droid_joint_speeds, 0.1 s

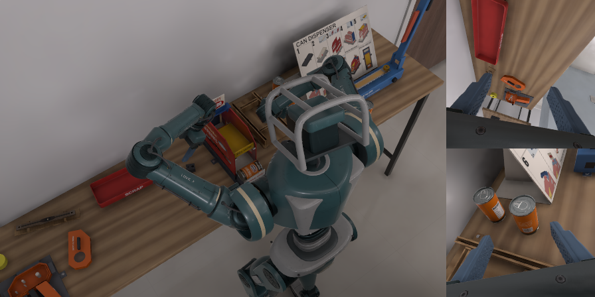R joints 89 33 -122 104 -135 101 144, 490 -293 123, 39 -72 -58, -89 -46 -2, 80. L joints 124 35 -117 114 -83 100 -17, 419 228 308, 12 50 -86, -99 -1 -15, 78. Torso joints 460. Base. Camera -443 569 1582, 50 -30 -82, -56 -83 -4

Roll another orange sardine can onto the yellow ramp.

[-0.06, -0.03, -0.16, -0.14, -0.19, 0.01, -0.04, 0.27, 0.00, 0.00, 0.00, -0.01, 0.00, 0.00, -0.01, 0.29, 0.000, 0.000, 0.000, 0.00]
